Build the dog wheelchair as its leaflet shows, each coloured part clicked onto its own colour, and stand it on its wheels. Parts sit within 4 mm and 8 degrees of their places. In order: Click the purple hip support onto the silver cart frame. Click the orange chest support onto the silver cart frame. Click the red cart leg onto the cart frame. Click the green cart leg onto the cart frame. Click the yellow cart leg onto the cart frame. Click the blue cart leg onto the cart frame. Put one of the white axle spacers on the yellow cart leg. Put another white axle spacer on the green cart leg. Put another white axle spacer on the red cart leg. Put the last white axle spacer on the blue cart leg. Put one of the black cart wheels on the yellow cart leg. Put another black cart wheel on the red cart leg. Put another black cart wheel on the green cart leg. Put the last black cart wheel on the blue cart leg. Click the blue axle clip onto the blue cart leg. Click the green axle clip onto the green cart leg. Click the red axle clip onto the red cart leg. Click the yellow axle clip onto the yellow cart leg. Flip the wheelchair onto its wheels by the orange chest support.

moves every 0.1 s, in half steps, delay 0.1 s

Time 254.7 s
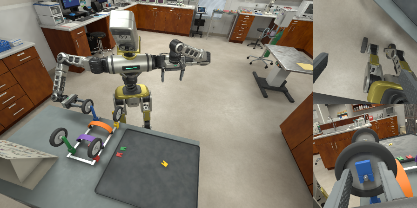C542 R377670437596501473473499404040e337619502 L530621444500600500402500478110e584597480

R481438493487474525500e496468495
R506440475476456537500e488472471 Le498498499
R520458465470448540500e480484446
R522480462468448539500e479498437
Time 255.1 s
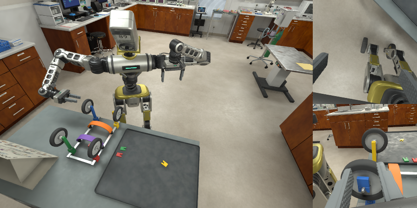C542 R376658433597523499504481402037e335613497 L530621444500600500402500478110e584597480

R522492459466448535500e479508429
R523500457463446531500
R524504451460446529500
R526508448459446526500
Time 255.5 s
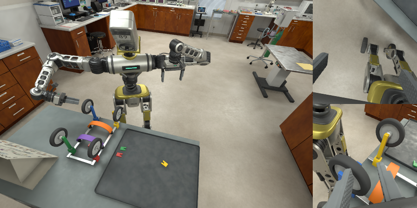C542 R381657424583550526548462421037e331614480 L530621444500600500402500478110e584597480

R529510445457446522500
R531510441456444520500
R536510440458444518500
R543512437460444514500
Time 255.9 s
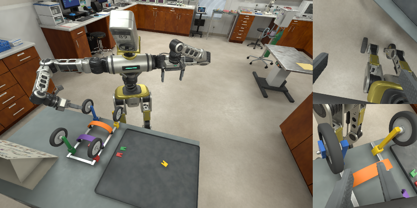C542 R388660411559572537580453463037e332615459 L530621444500600500402500478110e584597480

R548514436459442512500
R554514435456440510500
R564514434458440506500
R571514434459442505500e548494414
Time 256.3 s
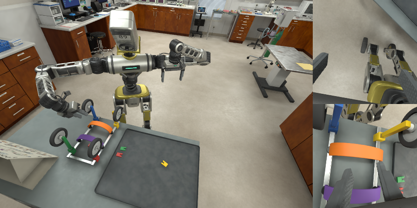C542 R400663397536587533588456518037e339615438 L530621444500600500402500478110e584597480

R579518437458442502500e552492419
R587522442458440502500e557494423
R596526448460438500500e562500426
R602532452462438497500e565504432
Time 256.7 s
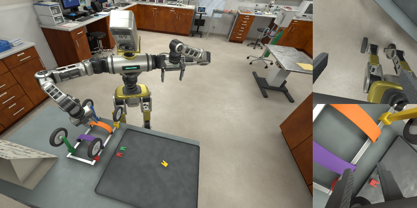C542 R419667384523596518569471567037e352614421 L530621444500600500402500478110e584597480

R609544461464440496500
R610556469464442496500
R605572477468446494500
R592586486474454493500
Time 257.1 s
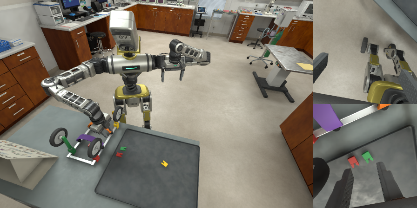C542 R443679377521598503531491595037e367618408 L530621444500600500402500478110e584597480

R568594494482468495500
R542594498488480497500
R519580500494490498500
R506558502
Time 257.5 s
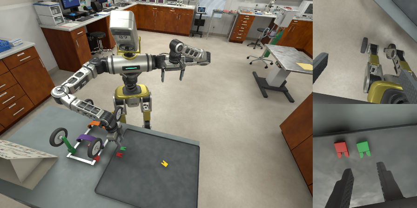C542 R454698376523597497513500599037e376627405 L530621444500600500402500478110e584597480

R502532501498500499500
hold
hold
hold
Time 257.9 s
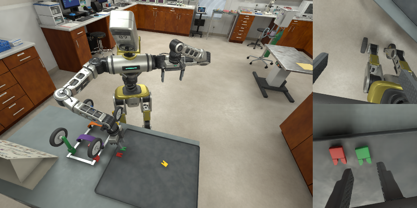C542 R454702376523597496513501599037e377629405 L530621444500600500402500478110e584597480

R498514499501502498497
R497528501501502498497
R497542501
R500546500e513516499
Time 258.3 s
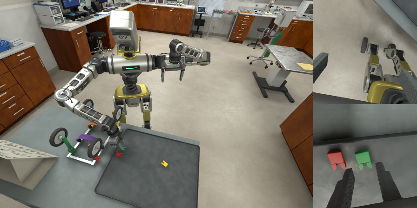C542 R454707376524597496514500599034e377632405 L530621444500600500402500478110e584597480

R500540500
R500526500
R499514502
hold
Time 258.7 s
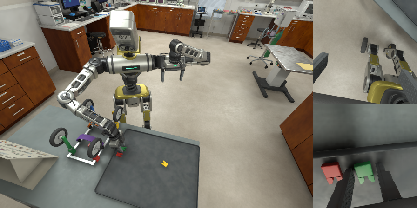C542 R454713376524597496514500599034e379634405 L530621444500600500402500478110e584597480

R499502502502500501466
hold
R500502500500500500500
hold
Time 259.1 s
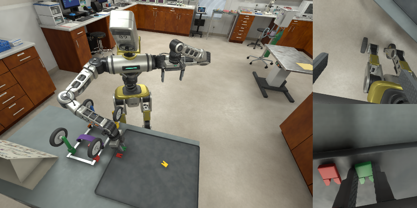C542 R454713376524597497514500599023e379634405 L530621444500600500402500478110e584597480

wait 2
R498488499
R498470499
R501440498
R500414500
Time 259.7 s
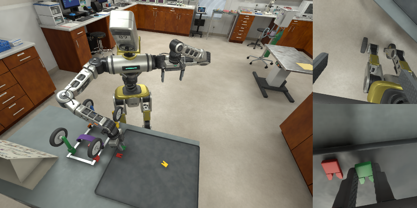C542 R454707376524597497514500599023e377631405 L530621444500600500402500478110e584597480

R498394499502502501500
R493382500504506500500
R481378500509512501500
R468380501514520504500e477440506
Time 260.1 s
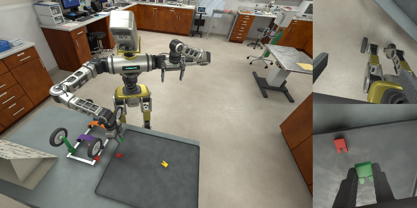C542 R452682376524597498519497598023e373620405 L530621444500600500402500478110e584597480

R450390504523534505500
R435406505530548505500
R425430506534558506500
R424450508537560505500
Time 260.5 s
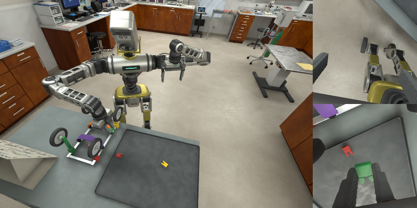C542 R438661377522597511550479584023e365611410 L530621444500600500402500478110e584598480

R430464509540560504500
R433472512538560503500
R436476511537562502500
R439478510537562502500
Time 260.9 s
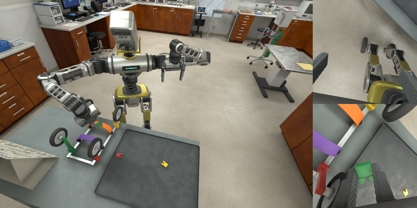C542 R424654379529592527581461544023e357610416 L530621444500600500402500478110e584598480

R444480509538560501500
R447480509539560499500
R446480506537560498500
R448482502537560495500e468496539
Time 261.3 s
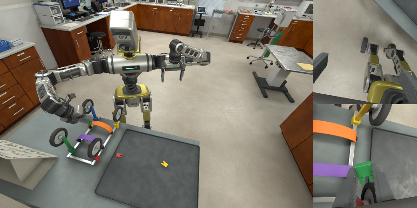C542 R411649381544582535589456492023e349612423 L530621444500600500402500478110e584598480

R450482501538560493500e469500537
R450480496536560492500
R448482492537560491500
R447482490536560488500
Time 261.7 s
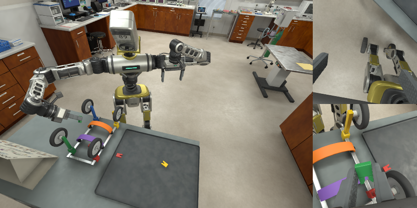C542 R400645380565569532571460442023e343612432 L530621444500600500402500478110e584597480

R444482488536558485500
R440482485534558481500
R435484482533558478500
R429490481532558476500
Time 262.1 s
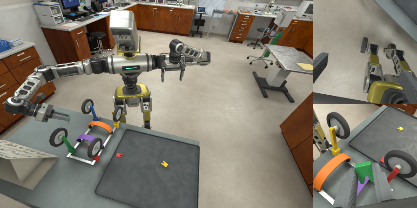C542 R387641377584552514532473409023e337614441 L530621444500600500402500478110e584597480

R422498481532558473500
R415510481528556471500
R414538485524552470500
R421566490518544471500
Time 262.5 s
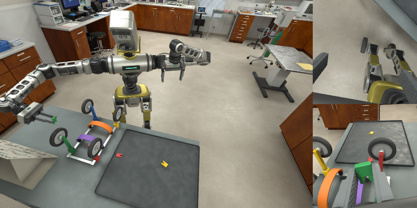C542 R369644373594532486487493401023e334616451 L530621444500600500402500478110e584597480

R444586495513530480500
R472592496507516490500
R491576499
R500552500
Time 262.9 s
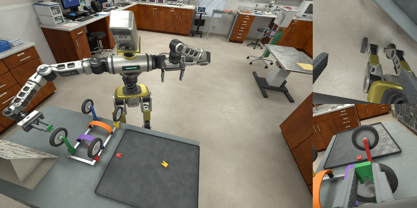C542 R361662372593524473472501404023e335619447 L530621444500600500402500478110e584597480

R502526501
hold
hold
hold
R507502497
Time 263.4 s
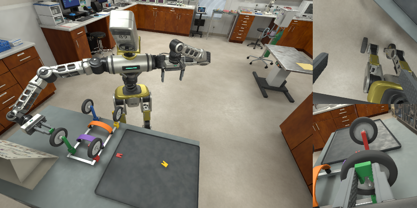C542 R361666372593524473472500404023e336620446 L530621444500600500402500478110e584597480

R512508496
R512512496
R509514497
R507514497
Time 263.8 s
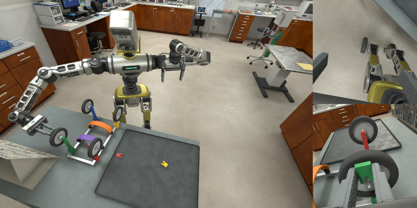C542 R363668372593524473472500404023e336620445 L530621444500600500402500478110e584597480

R504510498
R503508499
R503508499
R502508501
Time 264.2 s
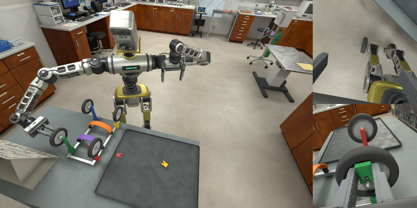C542 R364670371593524473472500404023e337621444 L530621444500600500402500478110e584597480

R500508500
R500510500
R500508500
R500504500
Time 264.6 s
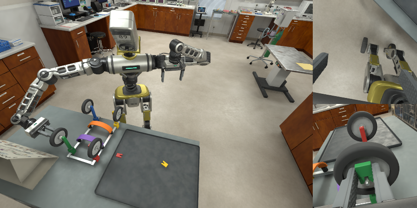C542 R364672371593524473472500404023e337622443 L530621444500600500402500478110e584597480

R500502500
hold
hold
R500508500
R500514500
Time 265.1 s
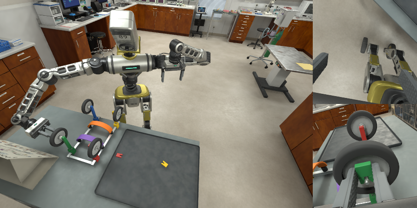C542 R364672371593524473472500404023e337622443 L530621444500600500402500478110e584597480

R500514500
R500516500
hold
R500514500
R500510500
R500502500
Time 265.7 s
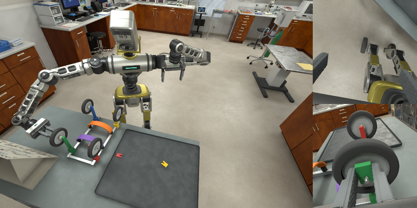C542 R364673371594523473472500404023e338623442 L530621445500600500402500478110e584597480

R500496500
R500490500
R500488500
hold
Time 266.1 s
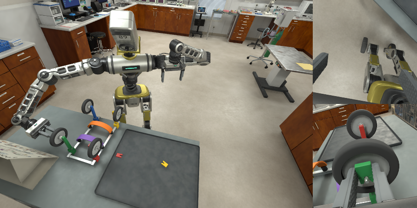C542 R364672371593525473472501404023e337622444 L530621444500600500402500478110e584597480

hold
hold
R500500500
R500504500
hold
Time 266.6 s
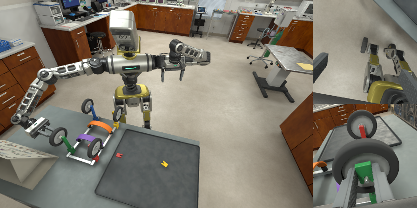C542 R364672371593525473472500404023e337622443 L530621444500600500402500478110e584597480

R502502501498500499517
hold
R499502502
hold
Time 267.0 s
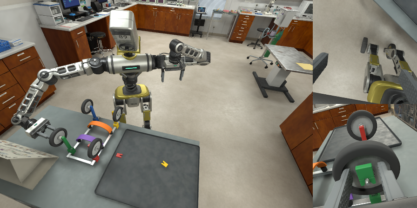C542 R364672371593524473472500404040e337622443 L530621444500600500402500478110e584597480

R497500501
R488496504
R474492511500498500500
R464480527497492505500
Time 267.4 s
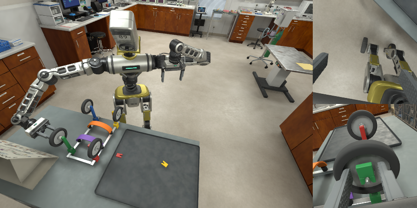C542 R362672372593524473472500404040e337622443 L530621444500600500402500478110e584597480

R466468545491482513500
R492460564484468525500
R521460578476456534500
R532462580473450538500
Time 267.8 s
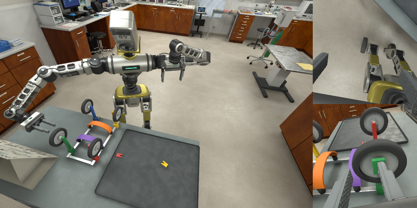C542 R358665383593535487491488401040e333616453 L530621444500600500402500478110e584597480

R527464577473448538500
R520466568473448538500
R515466562475450539500
R511466553476452537500
